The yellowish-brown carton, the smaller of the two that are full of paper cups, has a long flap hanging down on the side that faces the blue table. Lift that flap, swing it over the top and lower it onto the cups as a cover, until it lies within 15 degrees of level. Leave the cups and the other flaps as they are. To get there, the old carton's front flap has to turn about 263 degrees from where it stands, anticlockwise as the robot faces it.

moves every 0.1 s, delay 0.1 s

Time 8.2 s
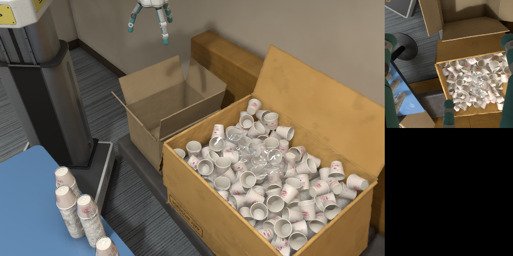C544 R474645527501600500600499494142t500418647i571541647m429541647e448584528

hold
R505500495499498496500
R512499487497494489500
R517497481495491485500
R518495479494490483500
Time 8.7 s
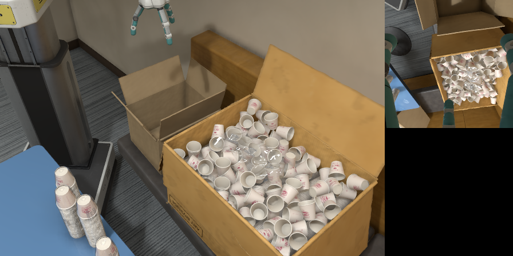C544 R477645524510599498600490499142t500418647i571541647m429541647e447584527

R518493479493490484500
R517491479492490484500
R516489479491490485500
R515487479490490485500
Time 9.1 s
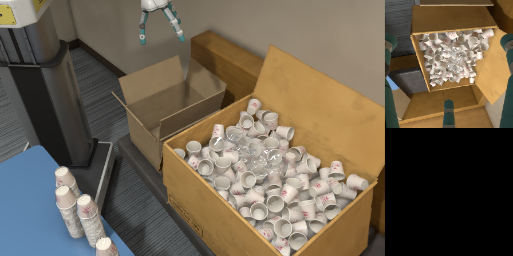C544 R486641514534593490593468517142t500418647i571541647m429541647e440584522

R514485478489489486500
R512484478488489487500
R509483478487490488500
R507483478486490489500
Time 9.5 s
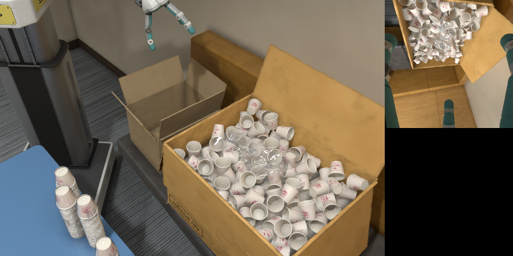C544 R491635505553583482582456537142t500418647i571541647m429541647e434584519

R505483478486489490500
R503483477485489492500
R500483478484490493500
R498484477483491495500
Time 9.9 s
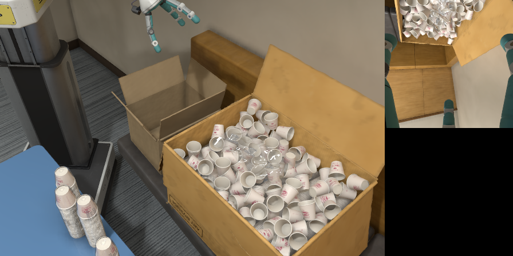C544 R493629497564573476571456555142t500418647i571541647m429541647e430584516

R495486477483491497500
R493488477482490499500
R490491477482491502500
R487493476482492504500
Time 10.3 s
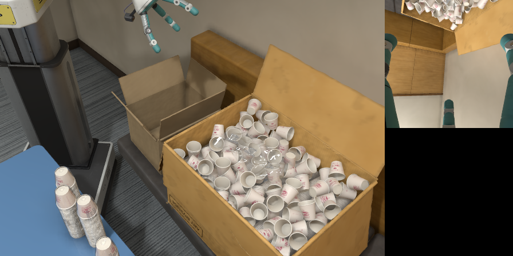C544 R491623487570564468561470573142t500418647i571541647m429541647e424584513

R485496476483493506500
R483498476483493508500
R482501477484493510500
R480502477485494511500
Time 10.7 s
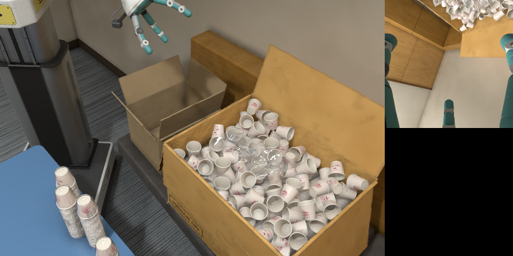C544 R484622477567562459554497584142t500418647i571541647m429541647e418584508

R478504477486495513500
R477505478486495514500
R476506478487496515500
R475507478488496516500
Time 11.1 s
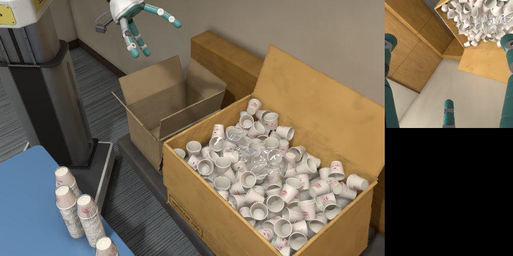C544 R475624467558565452545523586142t500418647i571541647m429541647e415584505

R474507478489496517500
R473507479490496517500
R473507480491496517500
R472506480491497518500
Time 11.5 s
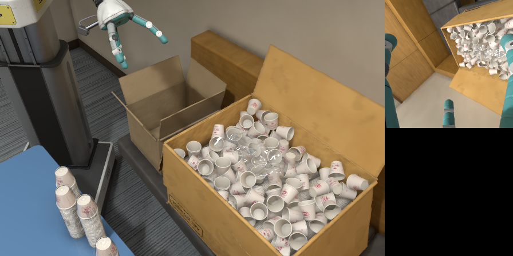C544 R464627459545570445532544584142t500418647i571541647m429541647e412584501

R472505480492497518500
R472505481492496518500
R473503481493495518500
R474502480493495519500
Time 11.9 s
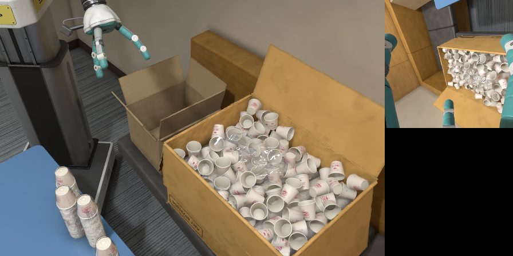C544 R452629451531573439514559579142t500418647i571541647m429541647e410584498

R481500485494496514500
R491500492497498507500
hold
hold
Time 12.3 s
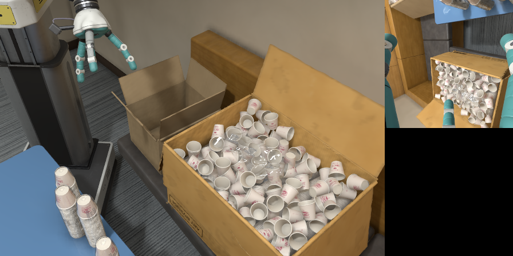C544 R447629446523574437503565576142t500418647i571541647m429541647e409584496

hold
R500503500
R500508500e500508500
R500515500e500515500
R500521500e500520500
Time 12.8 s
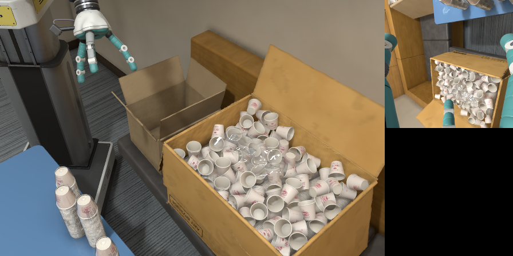C544 R447631446523574437503564576142t500418647i571541647m429541647e409585496

R500527501e501523499
R500531500e502524497
R500531500e501524497
R500528500e501524499
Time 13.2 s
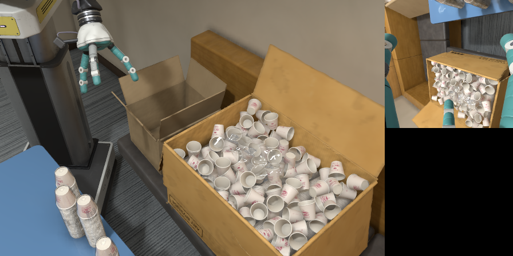C544 R447642447523575438503563578142t500418647i571541647m429541647e410597495

R499528500e500524500
R499527500e500524500
R500527500e500524500
R500528500e501524500
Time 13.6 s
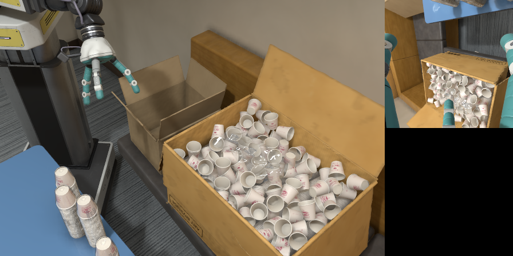C544 R447651447523575438503563578142t500418647i571541647m429541647e410604495

R500527500e500524500
R500527500e500524500
R500527500e500524500
R500527500e500524500
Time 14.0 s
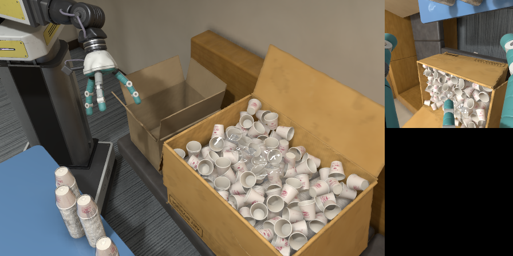C544 R447662447523575438503563578142t500418647i571541647m429541647e410617495

R500527500e500524500
R500527500e500524500
R500524500e499524501
R500518500e499521502
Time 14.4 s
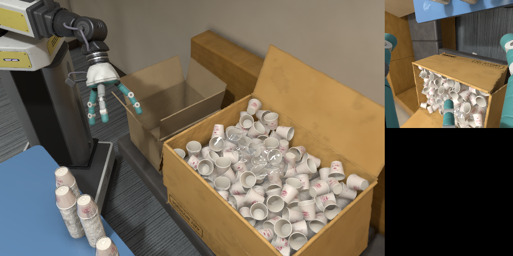C544 R447672447523575438503563577142t500418647i571541647m429541647e410627495

R500511500e499513502
hold
hold
hold
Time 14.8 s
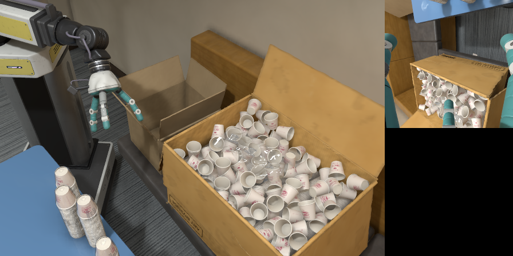C544 R447676446523574437503564576142t500418647i571541647m429541647e409630496

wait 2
R499501500
R499504500e500504500
R500508500e500509501
R500513500e500513501
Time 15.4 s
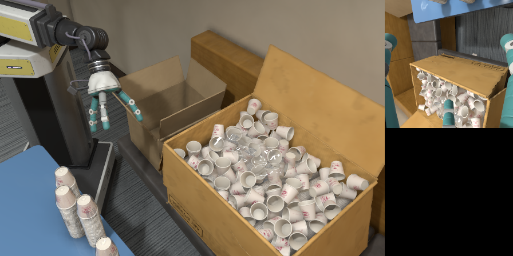C544 R447677446523574437503564577142t500418647i571541647m429541647e409631496

R500516500e500516500
R500519500e500520500
R500523500e501521500
R500526500e501523499
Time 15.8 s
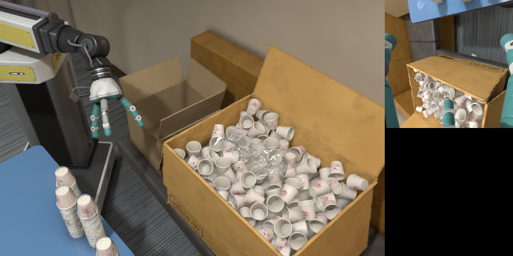C544 R447683446523574437503564576142t500418647i571541647m429541647e409636496

R500530500e501524498
R500530500e502524498
R500529500e501524499
R499528500e500524500
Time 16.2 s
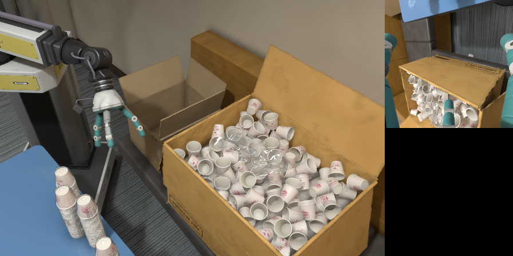C544 R447695447523575438503563578142t500418647i571541647m429541647e410649495

R500527500e500524500
R500528500e500524500
R500528500e500524500
R500528500e500524500
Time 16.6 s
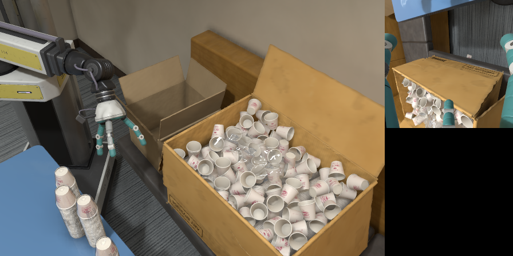C544 R447705447523575438503563578142t500418647i571541647m429541647e410659495

R500527500e500524500
R500527500e500524500
R499528500e500524500
R500528500e500524499
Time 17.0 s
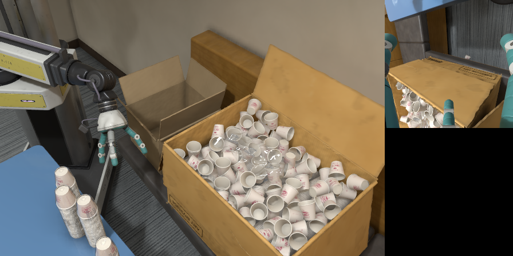C544 R447714447523575438503563578142t500418647i571541647m429541647e410666495

R500527500e500524500
R500527500e500524500
R500527500e500524500
R500528500e500524500
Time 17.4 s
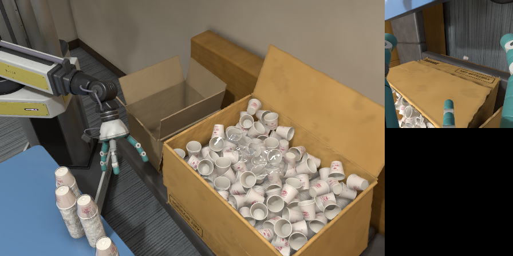C544 R447725447523575438503563578142t500418647i571541647m429541647e410679495

R500528500e500524500
R499528500e500524500
R500527500e500524500
R500527500e500524500
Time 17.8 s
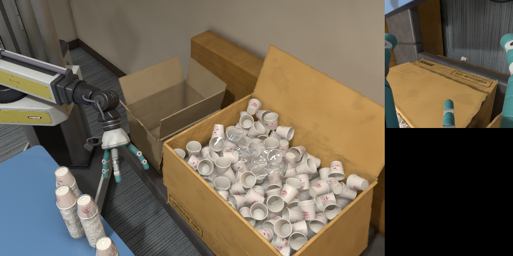C544 R447735447523575438503563578142t500418647i571541647m429541647e410689495

R500528500e501524500
R500527500e500524500
R500527500e500524500
R500527500e500524500
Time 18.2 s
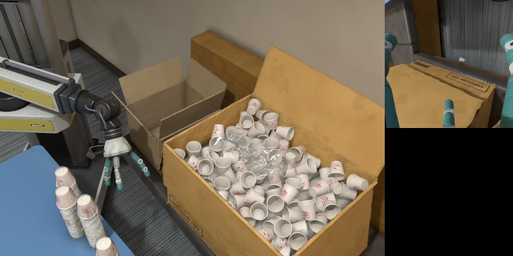C544 R447745447523575438503563577142t500418647i571541647m429541647e410699495

R500527500e500524500
R500527500e500524500
R500527500e500524500
R500528500e500524500
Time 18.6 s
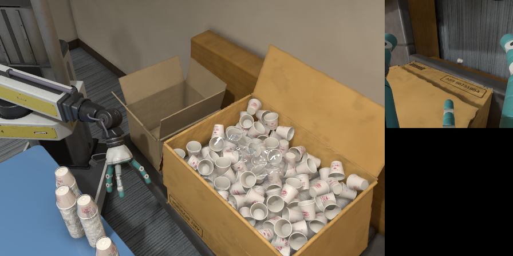C544 R447754447523575438503563577142t500418647i571541647m429541647e410706495

R500526500e500524500
R500524500e499524501
R500520500e499522503
R500515500e499517502
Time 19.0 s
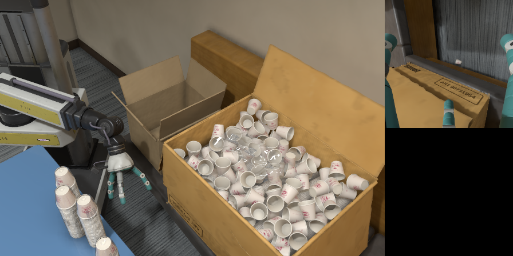C544 R447764446523574437503564577142t500418647i571541647m429541647e410719496

R500509500e499510501
R500505500e500505500
hold
hold
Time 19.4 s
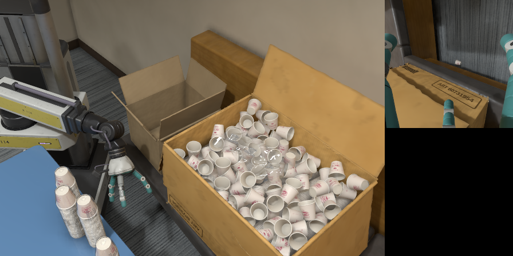C544 R447767446523574437503564576142t500418647i571541647m429541647e409721496

hold
R498506508506505497500
R497511516511510495500
R497514521515513494500
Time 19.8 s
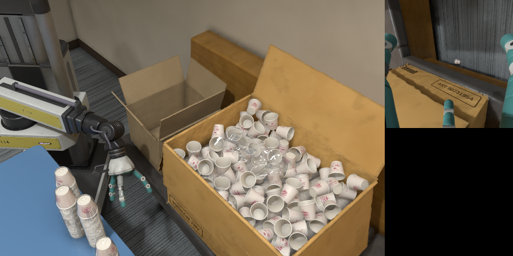C544 R446769449522577441510558580142t500418647i571541647m429541647e410722496

R497514521515513494500
R497514522515513494500
R497514523515514494500
R497513524516514495500
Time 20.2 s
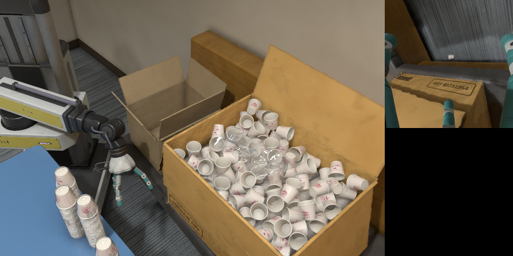C544 R445775459519587454530539587142t500418647i571541647m429541647e410722497

R497511524516514496500
R497510526516513497500
R498509525515513498500
R499505516510508499500
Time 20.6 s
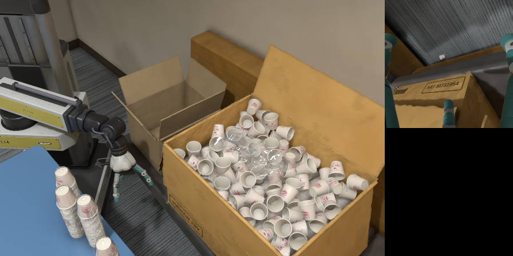C544 R444779469517594470548519586142t500418647i571541647m429541647e410721498

R500502506
hold
R500500500500500500500
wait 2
R506500506500500499500
R514500512501499498500
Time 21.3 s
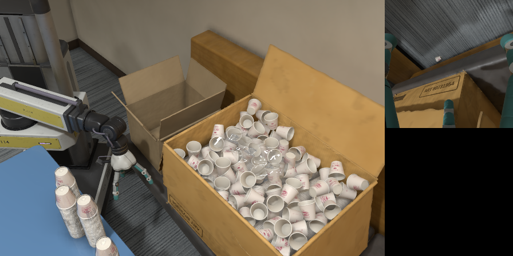C544 R444780471516595473551515585142t500418647i571541647m429541647e411721498

R521501515502499498500
R523501512503500499500
R521501508502500499500
R517500504
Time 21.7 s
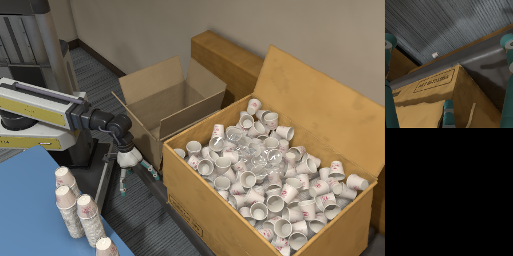C544 R452780476518595476551512585142t500418647i571541647m429541647e418721500

R513500501
R510500498501500500500
R507500496
R505500495501501500500
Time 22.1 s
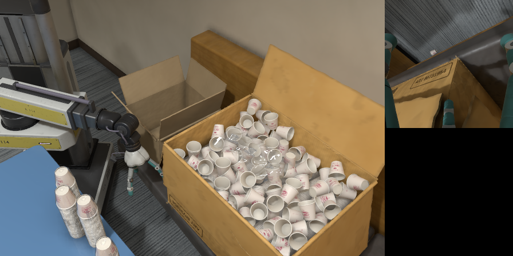C544 R457780477519595476551511585142t500418647i571541647m429541647e422722500

R504500497501504499500
R502500498502508499500m495498499
R500501501503512498500m493498498
R499501502504516498500m492498498
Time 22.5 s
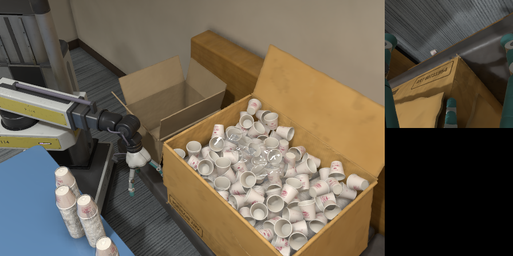C544 R458780476519596478555508583142t500418647i571541647m436545648e423722499

R497501502504518498500m491497498
R497500500504519498500m489495498
R496500499502519497500m488495497
R495499497500518497500m490495497
